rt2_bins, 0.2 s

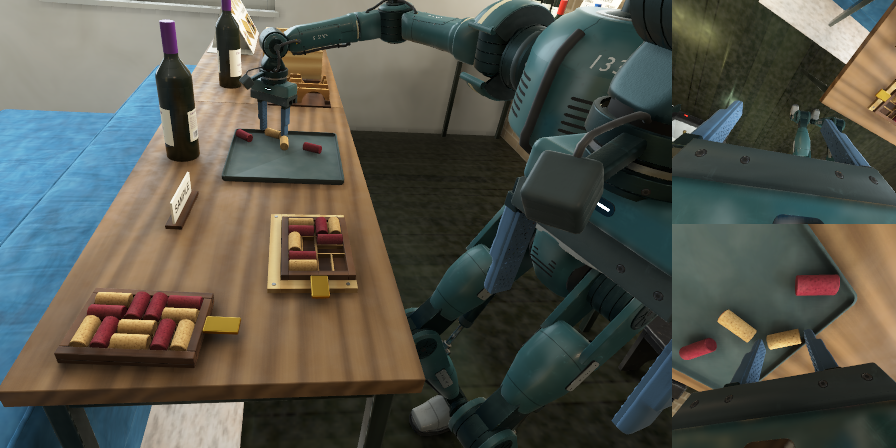R 411 -577 852, 0 0 -100, 64 -77 0, 55. L 467 361 1087, 0 0 -100, 0 -100 0, 110. Base. Camera 698 490 1302, -35 -75 -56, -93 37 8

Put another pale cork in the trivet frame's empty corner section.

0 128 128 128 128 128 128 127 128 128 128 128 128 128 0 128 128 128
